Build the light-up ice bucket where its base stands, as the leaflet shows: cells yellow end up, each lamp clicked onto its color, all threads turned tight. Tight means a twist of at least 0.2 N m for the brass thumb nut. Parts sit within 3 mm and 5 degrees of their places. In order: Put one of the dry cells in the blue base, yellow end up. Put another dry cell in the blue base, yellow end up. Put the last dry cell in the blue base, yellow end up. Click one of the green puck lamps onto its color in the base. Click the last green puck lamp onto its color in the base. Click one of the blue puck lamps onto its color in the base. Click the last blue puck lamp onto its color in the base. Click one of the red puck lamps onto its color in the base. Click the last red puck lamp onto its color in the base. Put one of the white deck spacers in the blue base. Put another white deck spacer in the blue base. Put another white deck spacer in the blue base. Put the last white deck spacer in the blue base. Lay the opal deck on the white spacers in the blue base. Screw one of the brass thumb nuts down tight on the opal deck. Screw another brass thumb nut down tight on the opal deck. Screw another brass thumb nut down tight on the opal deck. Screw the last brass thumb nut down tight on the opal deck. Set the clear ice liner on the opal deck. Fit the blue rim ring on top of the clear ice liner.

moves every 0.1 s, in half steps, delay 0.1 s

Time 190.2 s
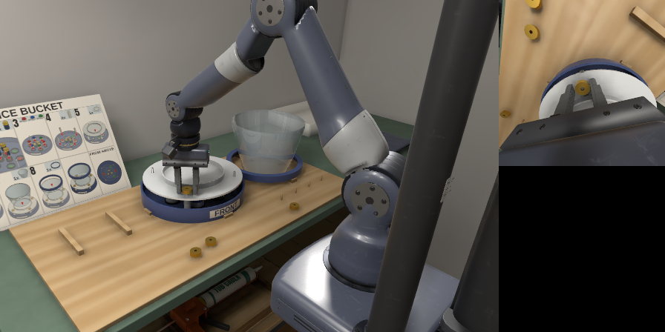C525 R467623469501600501400501491031e518507433

R503498500500406500469
R502500501500436500500
R502500501500470500500
hold
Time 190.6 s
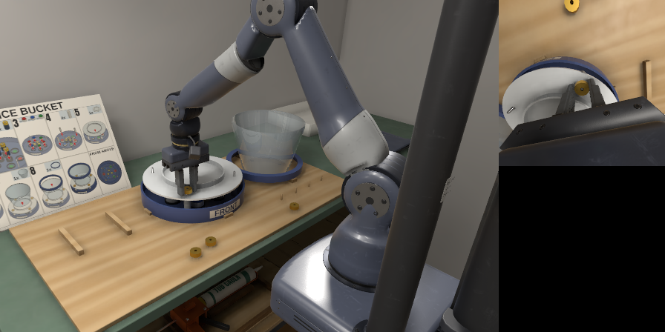C525 R467623469501600501426502432026e518507432

hold
hold
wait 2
R503500500500544500500
R503500500500588500500
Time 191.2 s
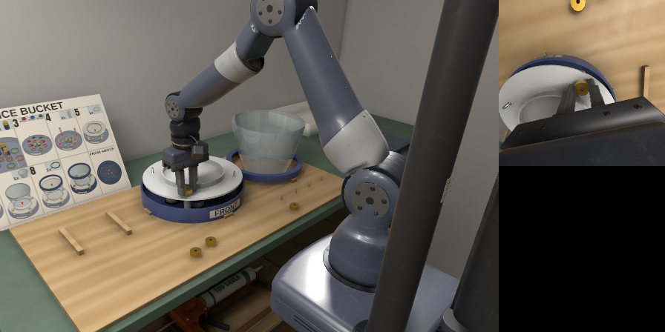C525 R467623469501600501426501432026e518507432

R503500500500600500500
R503498500500602500500
R504498501500604500500
R504498501500602500500
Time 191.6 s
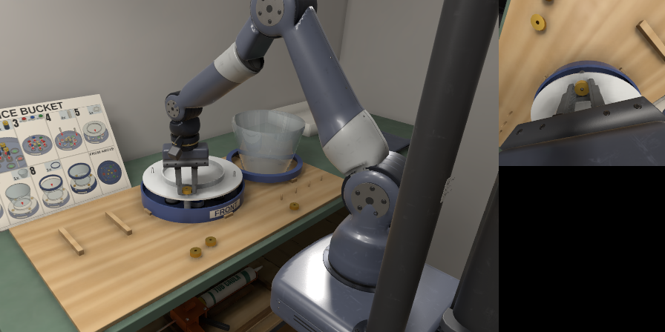C525 R466623468501600501400501493026e518507433

R504498501500602500500
R504498501500602500500
R504498501502604501500
R504498501502602501500
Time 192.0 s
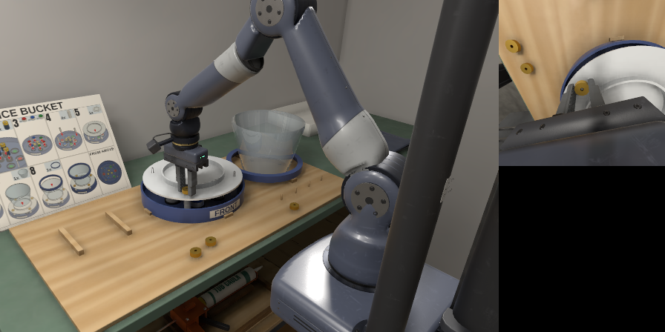C525 R466623469500600500431500572026e518507433

R504498501500604500500
R504498501500604500500
R504498501500602500500
R506498499500604500500
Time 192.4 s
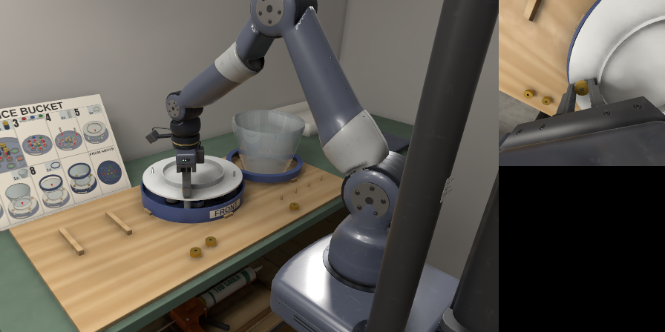C525 R466623469500600500493500600026e518507433

R506498499501602498500
R506498499500602500500
R504498498500602500500
R504498498500604500500
